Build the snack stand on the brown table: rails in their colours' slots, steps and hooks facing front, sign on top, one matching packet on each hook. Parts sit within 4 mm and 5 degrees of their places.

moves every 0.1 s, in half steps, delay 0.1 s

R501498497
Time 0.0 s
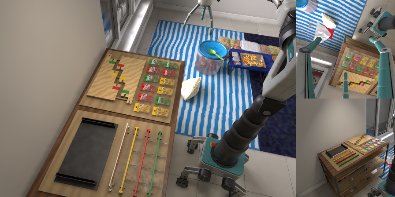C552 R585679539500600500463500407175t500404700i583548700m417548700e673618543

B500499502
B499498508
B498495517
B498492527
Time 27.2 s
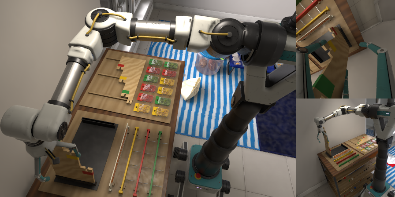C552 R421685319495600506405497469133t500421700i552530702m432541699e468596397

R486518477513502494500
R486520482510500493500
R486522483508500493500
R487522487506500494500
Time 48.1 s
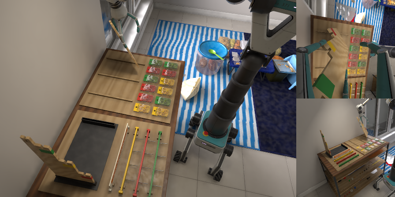C552 R476672498522596518578494438135t500421700i554531703m431540700e530554529

R484492451501552508500
R484492451501552508500
R485490452498554507500
R485490452498554507500
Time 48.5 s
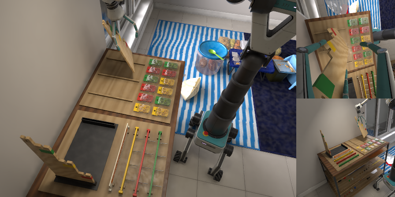C552 R473671490522597512557497418135t500421700i554531703m431540700e528556527

R485490452498554507500
R485492452501552508500
R487492452501552508500
R486492450501552508500
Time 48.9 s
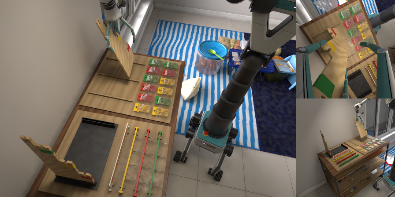C552 R469670482522597505531498405135t500421700i554531703m431540700e526558526

R486490450498552507500
R486490450498554507500
R487490452500554506500
R487490452501554508500
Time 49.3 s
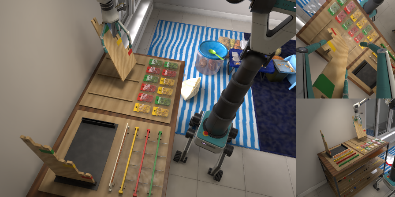C552 R467669473519598499503499400135t500421700i554531703m431540700e524559525

R487492452501552508500
R487492452499552509500
R488492451499552509500
R488490451498554507500
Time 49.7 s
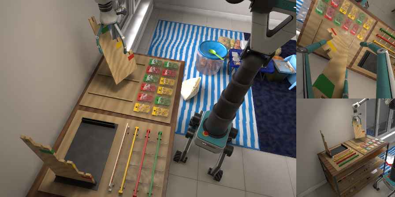C552 R463668465514599495474499403135t500421700i554531703m431540700e523559523

R488490449500554506500
R488490449500554506500
R488492449501552508500e474520471
R488490449499552509500e476516470
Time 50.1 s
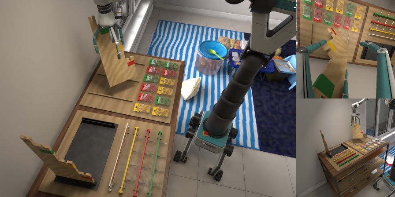C552 R461667457509599492447498415135t500421700i554531703m431540700e522559521

R488490451499552509500
R488490449499554509500
R488490451500554506500
R488492449500554506500
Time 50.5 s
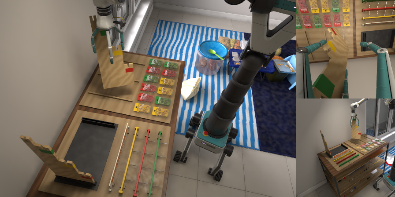C552 R458666449502599490426495433135t500421700i554531703m431540700e521558518

R488490451498552507500
R489492453499550509500
R493492460498540507500m513486502
R496494470499530504500
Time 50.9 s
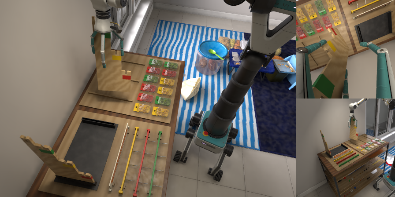C552 R454665441496599490410492457135t500421700i554531703m431540700e519559515

R500494481499518503500
R502496493
R504496501501504502500
hold
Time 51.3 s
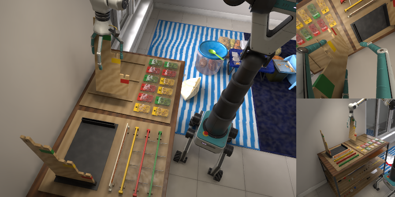C552 R453665438493599490406491467135t500421700i554531703m431541700e517559513

hold
hold
hold
hold
hold
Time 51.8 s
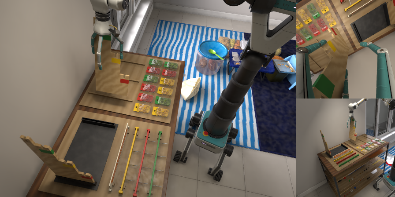C552 R453664438493599491406490467135t500421700i554531703m431541700e517559513

R507496502
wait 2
R507498502e483534493
Re480558504
Re476580512
Re476594516
Re477594514
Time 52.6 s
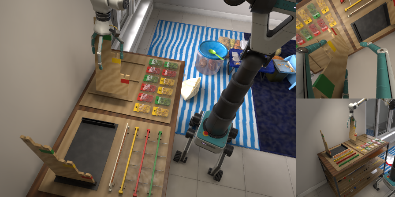C552 R454665438493599491406490467135t500421700i554531703m431541700e517562515

Re478594509
Re481586506
Re482582502
Re482576497
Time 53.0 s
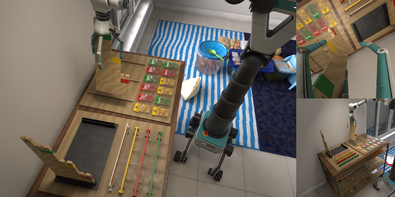C552 R454664438493599491406490467135t500421700i554531703m431541700e516571519

Re480576492
hold
Re484564488
R504498501
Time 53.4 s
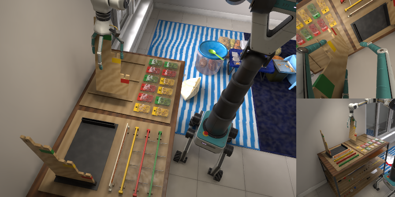C552 R454664438493599491406490467135t500421700i554531703m431541700e516578521

Re482560485
hold
Re484550482
hold
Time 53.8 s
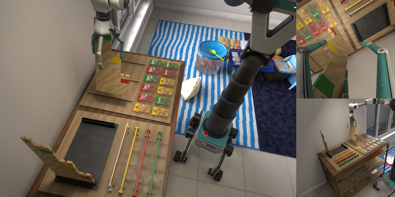C552 R454664438493599491406490467135t500421700i554531703m431541700e515584522

hold
hold
hold
hold
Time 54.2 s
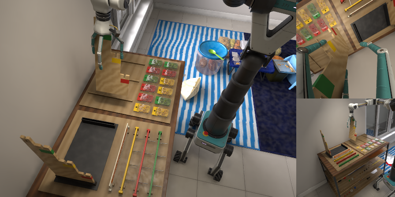C552 R454664438493599491406490467135t500421700i554531703m431541700e515586522

B501500500
B508502500
R504498501 B522506500
B538510500
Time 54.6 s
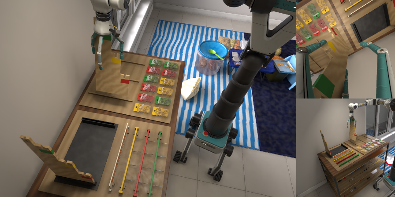C552 R454664437493599491406490467135t500421700i554531703m431541700e515586521

B550513500
B556515500
B555515499
B549514499
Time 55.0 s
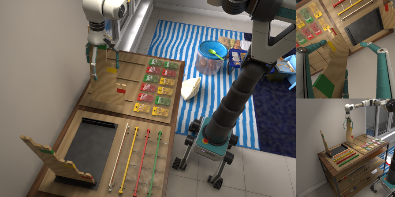C552 R450665418493599491406490466135t500421700i554531703m431541700e510587502

B538510500
B523505501
hold
hold
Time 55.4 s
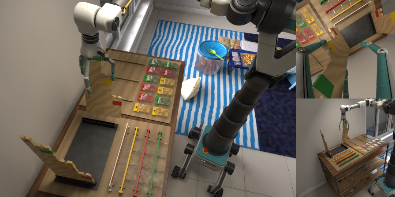C552 R447664401493599491406490467135t500421700i554531703m431541700e507587485

hold
hold
hold
hold
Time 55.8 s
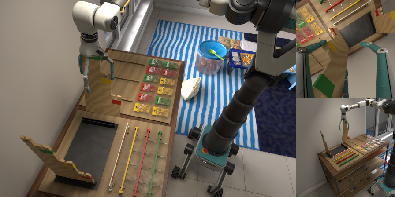C552 R446665403493599491406490467135t500421700i554531703m431541700e507587485

hold
hold
hold
hold
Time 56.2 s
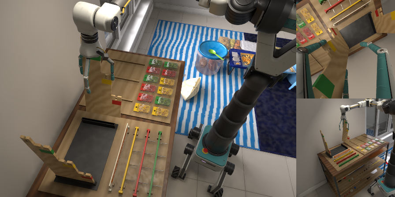C552 R446665402493599491406490467135t500421700i554531703m431541700e507587485

hold
hold
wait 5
R497502503
R485510505
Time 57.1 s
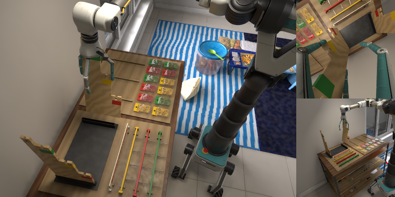C552 R446665402493599491406490467135t500421700i554531703m431541700e507587485

R466526507500502500500
R452542509
R452556509
R463562508501502502500
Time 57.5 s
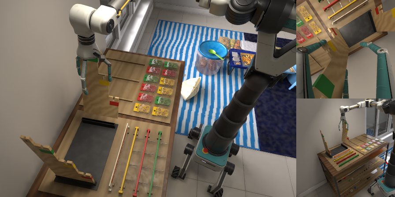C552 R442668402493599490406490467135t500421700i554531703m431541700e505589483

R478556505
R493544504
R501526504
hold
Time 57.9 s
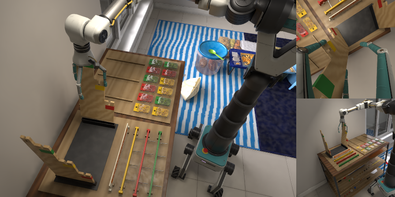C552 R436677403493599491406490468135t500421700i554531703m431541700e504592480

hold
hold
hold
hold
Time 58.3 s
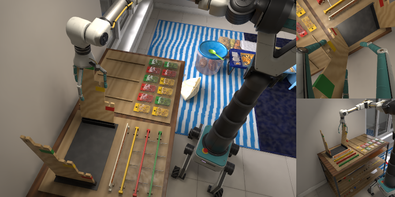C552 R437679403492599491406490468135t500421700i554531703m431541700e504592480

hold
hold
hold
R503496501
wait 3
R504502499
R501510497502502499500
R501516497
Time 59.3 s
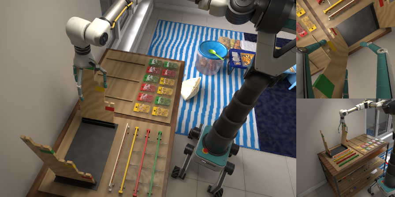C552 R436679403492599491406490468135t500421700i554531703m431541700e504592479

R501516497
R503514491504500499500
R503510482508500499500
R503508470514500498500
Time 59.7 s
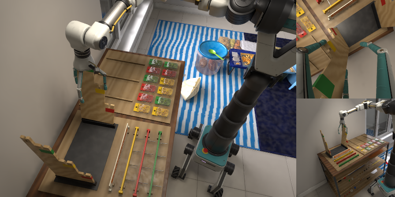C552 R436682402493599492405491469135t500421700i554531703m431541700e503593478

R502506460518502496500
R501504458520502496500
R501504458520502496500
R498508463518500496500
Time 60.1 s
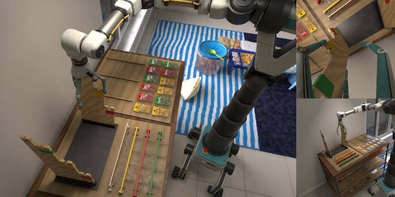C552 R436684397495600501405496469135t500421700i554531703m431541700e500599469

R493512466515500495500
R489516472513500494500
R486520475512502492500
R485522480510500493500
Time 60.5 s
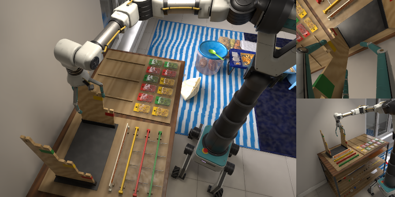C552 R434686392498600509405501469135t500422700i554531703m431541700e498606458

R486522483508500493500
R489524487507500496500
R492522488507500496500
R496522489
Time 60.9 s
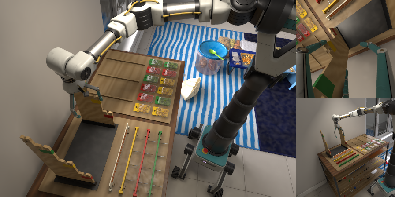C552 R432690390502599514405506469135t500422700i554531703m431541700e497611447

R501520489506500498500
hold
hold
hold
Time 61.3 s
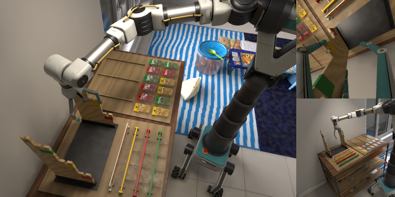C552 R431694388503599517405508469135t500422700i554531703m431541700e497613441

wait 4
R504498501t500506501m506493501
Rt500499500m500499500
Ri501501500m499500500
Rt500498500i502501500m499500500
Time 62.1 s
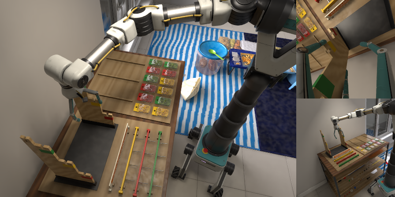C552 R431694388503599517405508469136t500420700i554531703m430542699e497613441

Rt500498500i503502500m499501500
Rt500497500i503502500m498501500
Rt500492500i515508499m492504500
Rt500492500i519510498m492504500
Ri517509498m495501500
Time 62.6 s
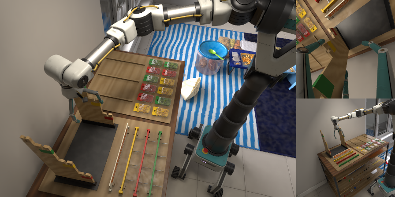C552 R431694388503599517405508469154t500413700i565537702m424545699e497613441

Ri509505498m500499500
hold
Ri502501499
Ri501501499
hold
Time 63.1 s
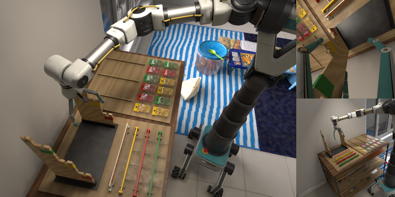C552 R431694388503599517405508469167t500410700i578545700m422545699e497613441

hold
R500494487
R501488470t500502500i497499500m503498500
R509488451498492501500t500508500i492496500m508495500
R524492438496482501500t500512500i489494500m511494500
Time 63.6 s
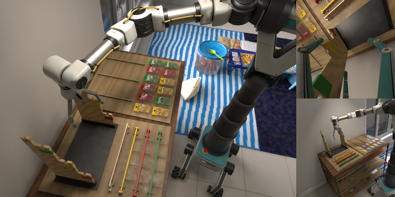C552 R431693385503599517405508469164t500411700i576544699m424544699e497614439

R546506441494468502500t500511500i490494500m511494500
R564518452492458502500t500511500i490494500m511494500e501506516
R576528463492452502500t500511500i490494500m511494500e500504532
R580532468492450502500t500511500i490494500m511494500
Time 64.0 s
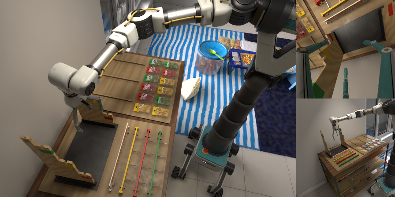C552 R437694376500599514412506454132t500427700i563536699m438536699e497615437

R582534467492450501500t500511500i490494500m511494500
R582536467492450501500t500511500i489494500m511493500
R583534469492452501500t500511500i489494500m511493500
R583534469492450501500t500511500i489494500m511494500
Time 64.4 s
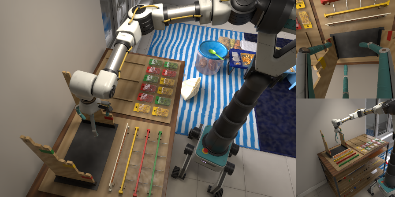C552 R448700371495599510427503431101t500442700i549529699m452528699e497614444

R583534469492450501500t500512500i490494500m511494500
R580534468490450501500t500512500i490494500m510494500
R580534468490450501500t500512500i490494500m510494500
R580534468492450501500t500512500i490494500m510494500
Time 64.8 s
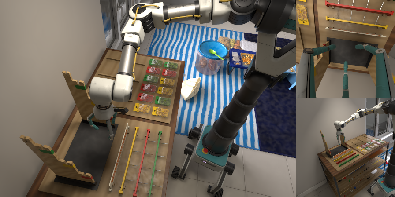C552 R461705365493600503448499414071t500457700i536521699m466520699e498615449

R580534468492450501500t500512500i490494500m510494500
R580534468492450501500t500513500i490494500m510494500
R580534468492450501500t500513500i490494500m510494500
R578534468492450501500t500506500i491495500m504498500
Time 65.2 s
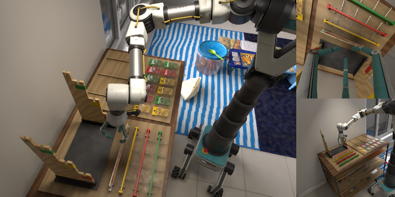C552 R473711359492600497473495404041t500473700i524514699m478513699e498617451

R579534470492450501500t500506500i496497500m504498500e503516489
R578534468490450501500t500502500i499499500e502514487
R580534468490450501500t500507498i495497498m507496498
R578538468490452501500t500501500i498499500m501499500
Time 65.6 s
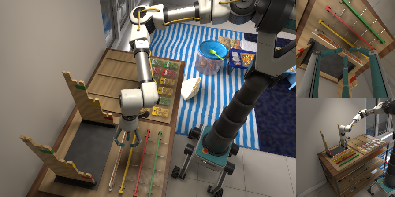C552 R484717354493599491500491400027t500480700i518510699m483510699e499619450

R576548469492452501500
R570562471492456502500
R556578478494464502500
R539588485496476501500
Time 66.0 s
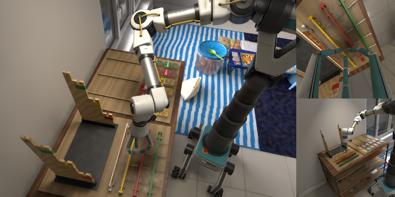C552 R496724348496599485525486404024t500481700i516509699m484509699e500623449

R521582493
R512566498498494501500
R506542500
hold
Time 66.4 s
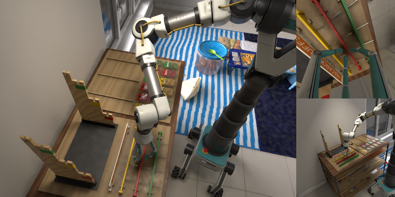C552 R500737347497599483533485407024t500481700i516509699m484509699e502629445

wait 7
R503500501
R501500502
hold
hold
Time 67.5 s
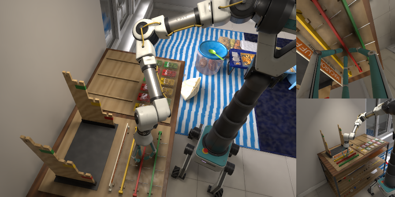C552 R499739347497598483533485407024t500481700i516509699m484509699e502630445

hold
R503506503
R504514505
R504526507
R506534506t500504500i498499500m502499500
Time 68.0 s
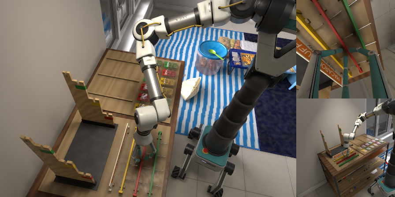C552 R499740347497598483533485407024t500481700i516509699m484509699e502631445

R506534504t500506500i496498500m504498500
R503530503t500506500i496498500
R501520504t500506500i496498500m504498500
R503510501t500506500i496498500m504498500
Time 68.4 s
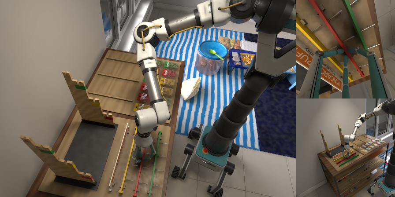C552 R500745348497598483533485407015t500487700i513507699m488507699e503633444

Rt500506500i499500500m504498500
Rt500506500m504498501
Rt500502499i500500499m504498500
Rm504497500
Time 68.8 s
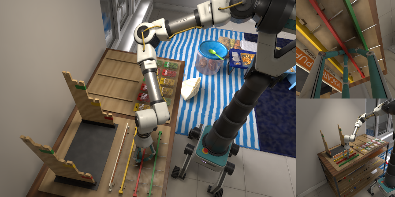C552 R500746348497598483533485407008t500493700i513508700m492505700e504634444

Rm505497499
Rt500506499i495496499m505497498
Rt500510497i490493496m509495495
Rt500513495i485491494m513493493
R503496501t500510496i488492495m511494495
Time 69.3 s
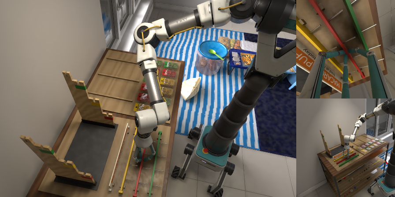C552 R500746348497598483533485407004t500495699i512508699m495503699e504634444

R503484501t500508497i490494496m508495496
R503464501m508495497
R503432501
R501400502
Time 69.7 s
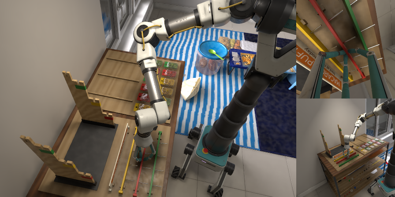C552 R500744348497598483533485407003t500495699i512508699m495503699e503633445

R487380504
R471372507t500508497i490493496m509495496
R443384512t500509496i489492495m511494495
R415400517501500502500t500510496i487491495m512493495e485446513
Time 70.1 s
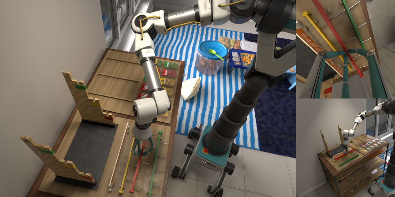C552 R497726348496598483533485407003t500495699i512508699m495503699e501625449

R394420522t500511496m512493494
R380432524501500504500
R376440525501500504500
R374442526
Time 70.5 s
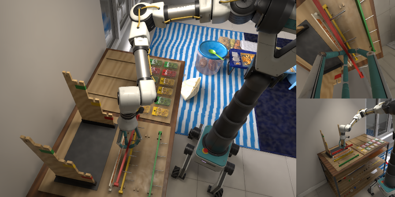C552 R480713351495598483533486407003t500496699i512508699m495503699e499617452

R375444523501500504500
R378450525501500504500
R388472524
R402494521501500504500
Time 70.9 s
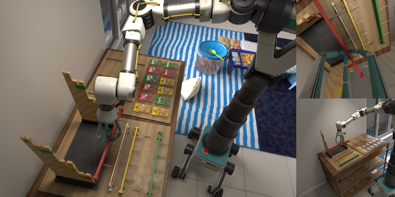C552 R460705355494598484534487407003t500496699i512508699m495503699e498614452

R425516516
R449524510
R473520507
hold
